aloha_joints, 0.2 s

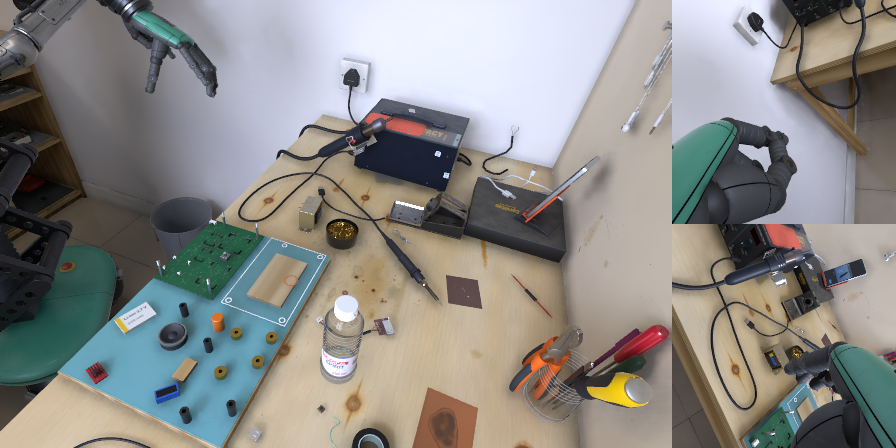R joints 82 35 -58 99 37 -105 48, 588 -184 243, -5 -26 -97, 99 -17 0, 96, tips 15 -12 123, 21 106 124, 4 106 125, -13 107 122, -28 104 102. L joints 58 53 -42 128 44 -92 52, 489 168 202, 4 1 -100, -100 4 -4, 0, tips 33 -78 95, 28 -107 124, 6 -40 64, -10 -38 59, -22 -37 55. Torso joints 219. Base. Camera 665 -1000 558, 24 73 -64, 96 -26 7
[1.010, 0.923, -0.739, 2.241, 0.774, -1.607, 0.910, 0.00, 0.033, -0.078, 0.095, 0.028, -0.107, 0.124, 0.006, -0.040, 0.064, -0.010, -0.038, 0.059, -0.022, -0.037, 0.055, 1.423, 0.617, -1.016, 1.720, 0.650, -1.829, 0.832, 1.00, 0.015, -0.012, 0.123, 0.021, 0.106, 0.124, 0.004, 0.106, 0.125, -0.013, 0.107, 0.122, -0.028, 0.104, 0.102, 0.219, 0.000, 0.000, 0.000]

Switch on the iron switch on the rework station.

[0.919, 1.051, -0.691, 2.188, 0.757, -1.333, 0.746, 0.00, 0.033, -0.079, 0.095, 0.029, -0.111, 0.121, 0.006, -0.039, 0.064, -0.010, -0.038, 0.058, -0.022, -0.037, 0.054, 1.423, 0.617, -1.016, 1.719, 0.650, -1.829, 0.832, 1.00, 0.015, -0.012, 0.123, 0.021, 0.106, 0.124, 0.004, 0.106, 0.125, -0.013, 0.107, 0.122, -0.028, 0.104, 0.102, 0.219, 0.000, 0.000, 0.000]
